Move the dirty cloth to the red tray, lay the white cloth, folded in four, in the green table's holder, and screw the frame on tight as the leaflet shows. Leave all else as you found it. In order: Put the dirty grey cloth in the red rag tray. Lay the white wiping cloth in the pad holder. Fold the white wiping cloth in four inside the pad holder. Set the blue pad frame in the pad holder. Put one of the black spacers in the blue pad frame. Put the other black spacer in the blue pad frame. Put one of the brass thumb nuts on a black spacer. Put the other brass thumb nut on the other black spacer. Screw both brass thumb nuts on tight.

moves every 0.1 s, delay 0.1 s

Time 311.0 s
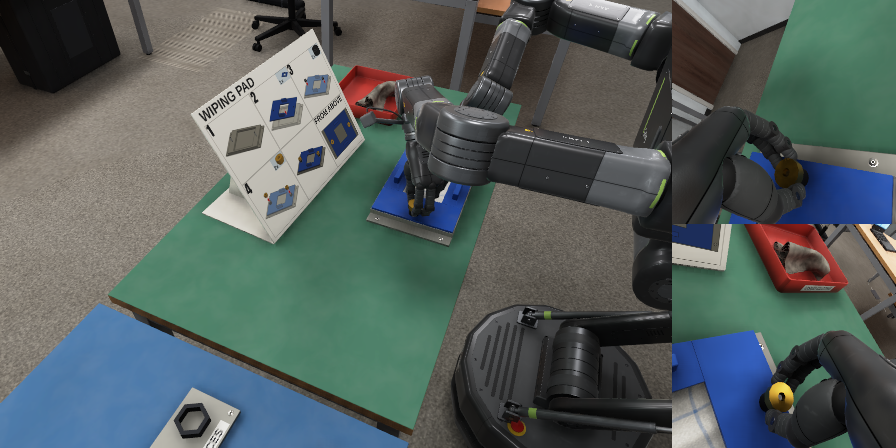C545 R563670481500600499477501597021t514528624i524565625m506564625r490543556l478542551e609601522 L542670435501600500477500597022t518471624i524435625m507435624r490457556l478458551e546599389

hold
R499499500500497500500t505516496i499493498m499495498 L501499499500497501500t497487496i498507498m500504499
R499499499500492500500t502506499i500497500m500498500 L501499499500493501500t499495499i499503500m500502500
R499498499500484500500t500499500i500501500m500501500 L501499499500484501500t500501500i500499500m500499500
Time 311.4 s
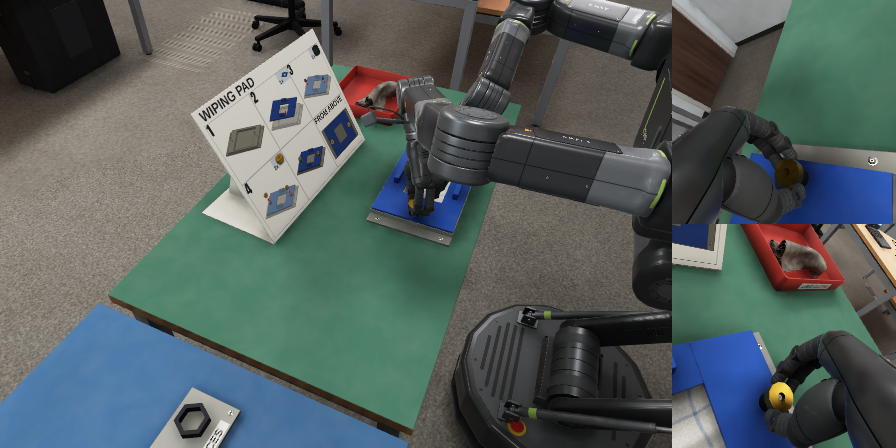C545 R563670481500600500476500597021t515528625i524565625m506564625r490543556l478542551e608600521 L542670435501600500475500597022t517472624i524435625m507435625r490457556l478458551e546599389

R499499500501474500500i500501500e511491512 L501499499500474501500i500499500e499504498
R499499500501462500500t500498500i500501500m500502500 L501499499500462501500t500501500i500498500m500498500
R500499499500452500500t500498500i500502500m500502500e529487526 L500499499500452501500t500501500i500498500m500497500
R501499499500448500500t500497500i500503500m501503500 L499500498500448500500t501502500i500498500e494507477
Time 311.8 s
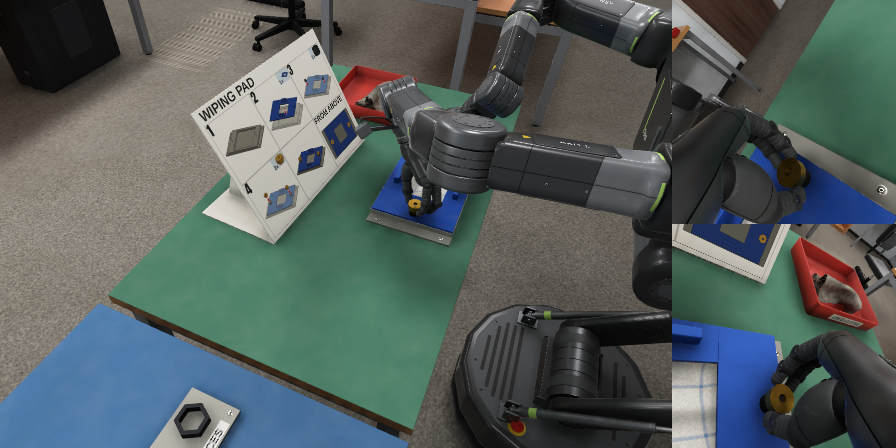C545 R563670482501600500436500577026t515525625i524567626m506566625r490543556l478542551e613597526 L542670436500600501436500577027t516475624i524433626m507434625r490457556l478458551e546601387

R501498499500447501500i500502500 L499499498500447500500
R501498500500447501500m500502500e541492526 L499499498500447501500
R502498500500447500500r500500503l501498502 L500499498500448500500i500499500e496501459
R501498500500454500500r500499504l500499503 L500499498500455500500t500499500
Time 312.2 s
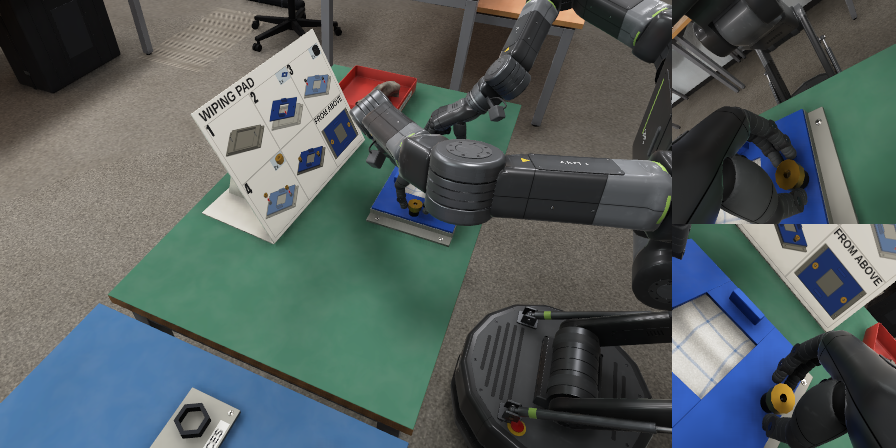C545 R563670481501600501400500509031t515523625i524569626m507569625r490543556l478542551e629593538 L542670435500600500400500509030t517477624i524431626m507432625r490457556l478458551e543604375

R501499499499462500500t500501500i500501500m500501500r500498507l501498506e510480501 L500499498500461500500
R501499500499466500500l500500504 L500499499501465500500r500501502l500501501
R499498501499471501500r500501503l500500502 L500499499501471500500e502496473
R499498501500476501500r500500502l500500502e495485493 L500499499500476500500l500500501e500496487
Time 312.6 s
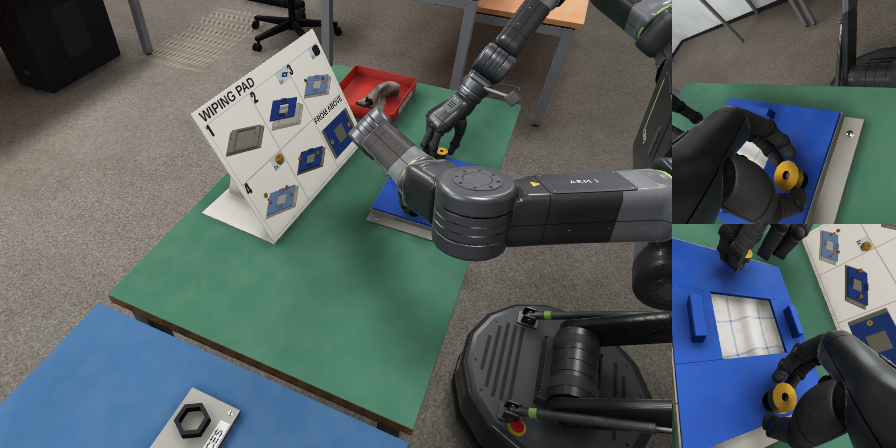C545 R563670481501600500411501454031t515524625i524570626m506570625r490541563l478540557e635584539 L542670435500600500411500455031t517476625i524430626m507432625r490458557l478459551e543603359

R499498500500479500500r500500502e500507503 L501499499500479500500t500499499l500500501
R500499499500480500500r500499502 L501499499501479501500
R502500500500479500500l501500501 L501499499501479501500
R502499500500473500500r500499501 L501498500500474500500t499500500m500499500r500500502l501501502
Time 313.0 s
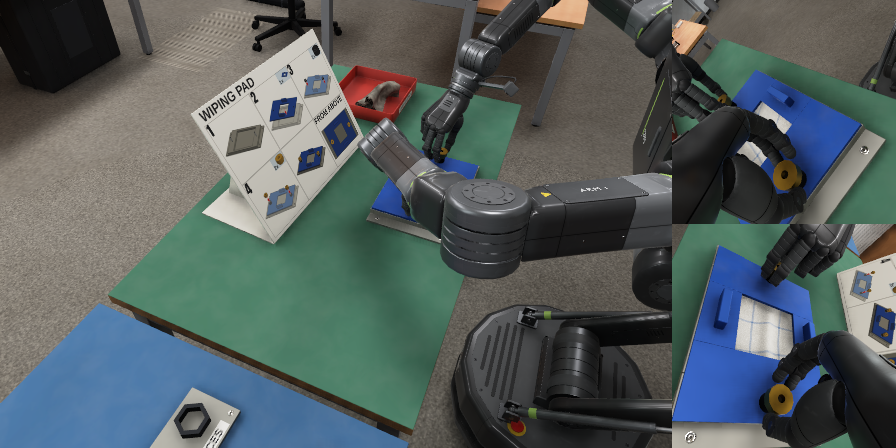C545 R563670481500600500429500429031t515524625i524570626m506570625r490541565l478540558e635585539 L542670435500600500430500429030t517475624i524430626m507432625r490458558l478459552e544601351

R501499500500466500500 L501499500500467500500r500502503l501501504e505487482
R501499499500464500500l500499501 L501499499500465500500
R501499498499468500500 L501498499501469500500r500500502e505477491
R501499499499474500500 L501499499501474500500r500500501
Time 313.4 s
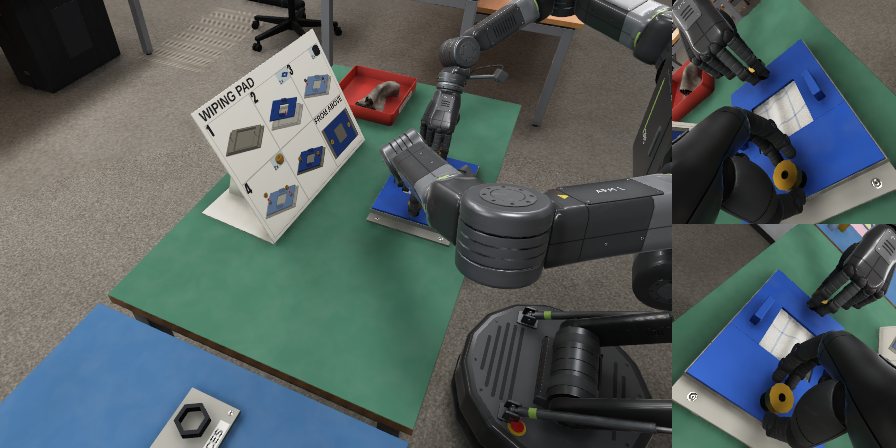C545 R563670481500600500469500405031t515524625i524570626m506570625r490540566l479539559e633597540 L542670435500600500470500405030t516476624i524430626m507431625r490460561l479460556e546596343

R501499500500477501500 L501499500500478500500r500500502l500500501
R501499500501478501500 L501499500500478500500i499500500l500500502
R500499500501478500500 L501499500500478500500t499500501m500499501r500500502e503475510
R500499500500479499500e482502488 L502499499500478500500r500500502e502490503
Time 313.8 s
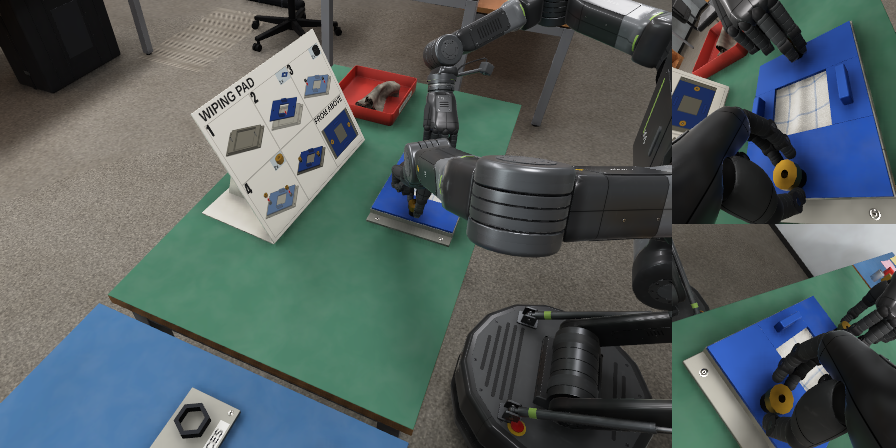C545 R563670481499600500503500400031t515524625i524570626m506570625r490540566l478539560e627602537 L542670435500600500503500400030t516476624i524430626m507431625r490460563l478460558e548585343

R501500500500479499500 L502499499500479500500r500500502l500500501
R501498499500479500500 L500497500500479500500r500500502
R501501499501479500500 L500500500500478500500
R500498500501476501500 L500499501500475500500l501501501
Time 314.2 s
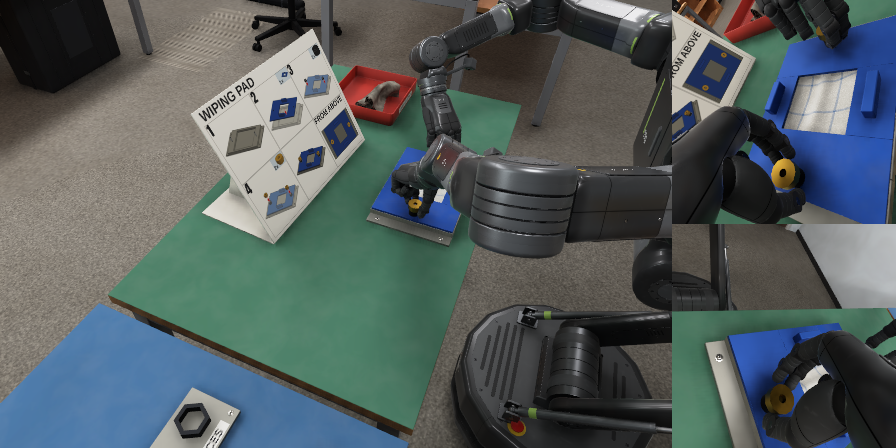C545 R563670481500600500535500406031t515524625i524570626m506570625r490540566l478539560e620604532 L542670435500600500534500406031t515476625i523430626m507430626r490460565l478460559e548584343

R501499500500466500500e475499478 L501499500500465500500
R501499500500457500500 L501499500500456500500
R500499499501451500500 L500499500500450501500e491511535
R500499500501448500500 L501499501500448500500
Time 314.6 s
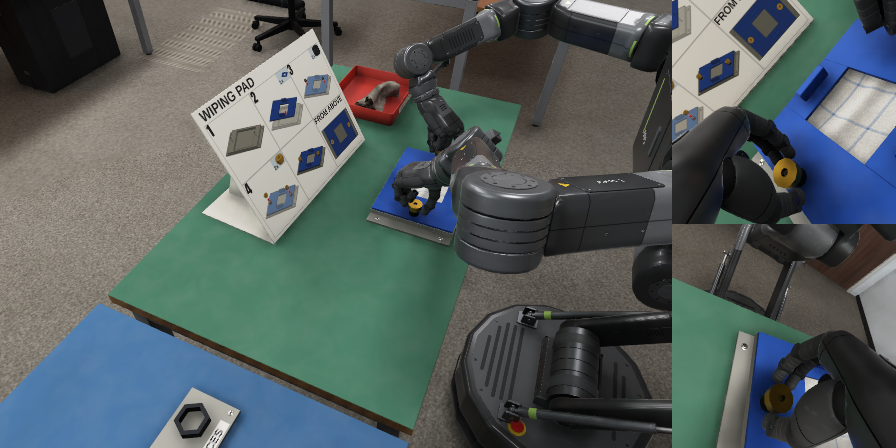C545 R563670481499600499578500437031t515524625i524570626m506570625r490540566l478539560e611604524 L542670435501600500578500437031t515476625i523430626m507430626r490460566l479461560e546592345

R501499500501447500500e478494472 L502499501500447500500e493508550
R502500500501449500500 L502500500499448500500
R501498500501456500500 L501499500499456500500
R501498500501466500500e493492488 L502499500499466500500e500507531
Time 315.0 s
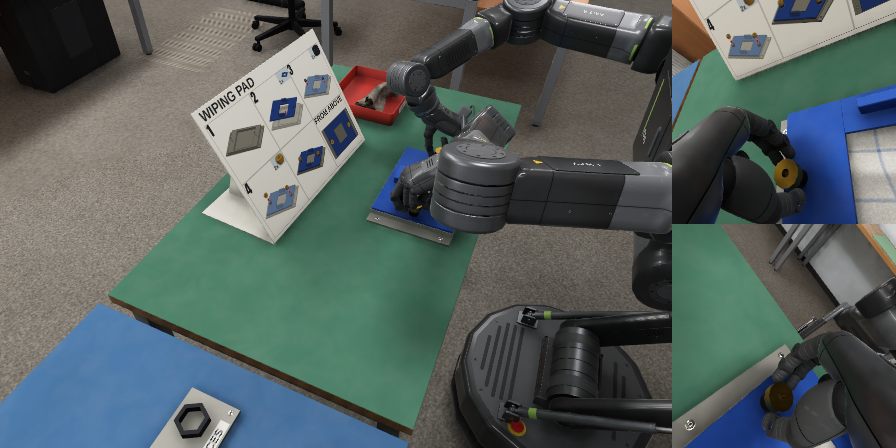C545 R563670481500600499600500509031t515524625i524570626m506570625r490540566l478539560e602602513 L542670435500600501600500508031t515476625i523430626m507430626r490460566l479461560e543596364

R501499500501481500500 L502499500499480500500
R501499500501493500500 L502499500
hold
hold
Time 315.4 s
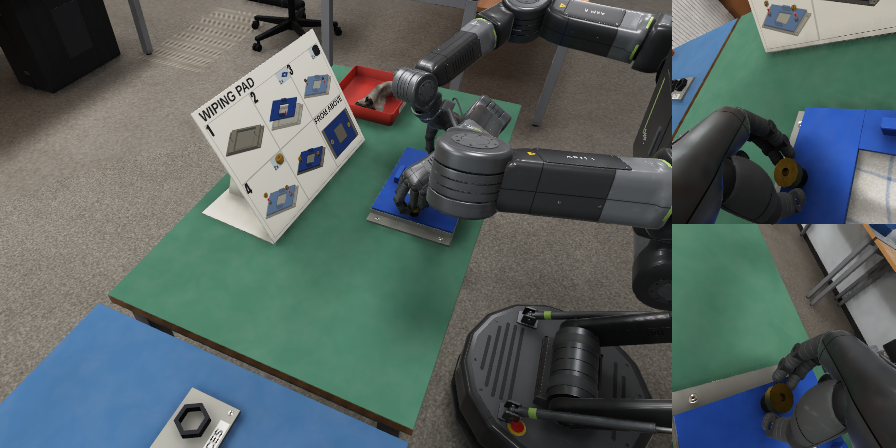C545 R563670481500600500595500533031t515524625i524570626m506570625r490540566l478539560e600600510 L542670435500600501595500532031t515476625i523430626m507430626r490460566l479461560e543598372

R501499500500501500500t500505500i500497500m500497500 Lt500496500i500504500m500504500
R501499500500502500500t500507500i500494500m500495500 L501499500500501500500t500494500i500506500m500506500
R501499500500503500500 L501499500500503500500t500494500i500506500m500506500
R501499500500505500500t500501499i500494500m500495500 L501499500500505500500t500497499i500501499m500501499
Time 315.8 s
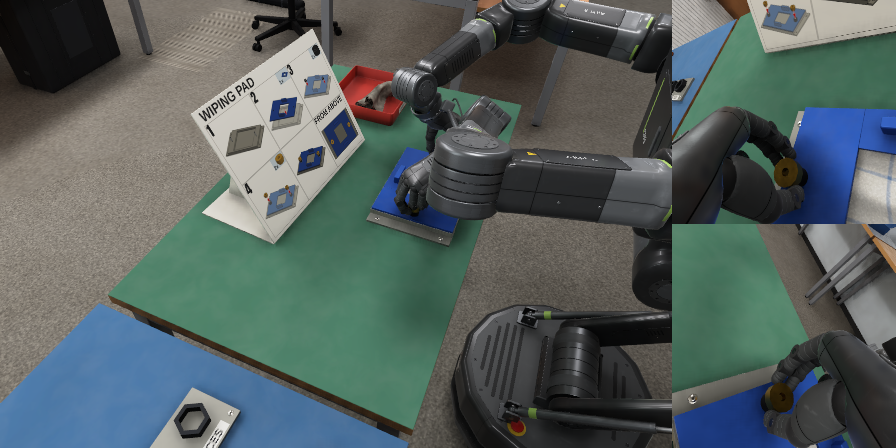C545 R563670481500600500595500531025t515527625i524566626m506567625r490540566l478539560e600600510 L542670435500600500595500531025t515472625i524433626m507433626r490460566l479461560e543598372

R501499500500511500500t501509498i499496499m500497499 L501499500500511500500t501485495i499509497m499507497r500500499l500500499
R501499500500520501500t502524492i498489496m499491496r500501498l501501498 L501499500500520500500t502471489i498516495m499514494r500500497l500500497
R501499500499534501500t505538484i497483493m499485492r500500497e506505510 L501498500500534500500t504462482i497522492m499519491e500490472
R501499500499546500500t506540481i497481493m499483492l501501497 L501498500500546500500r500500497l501500497
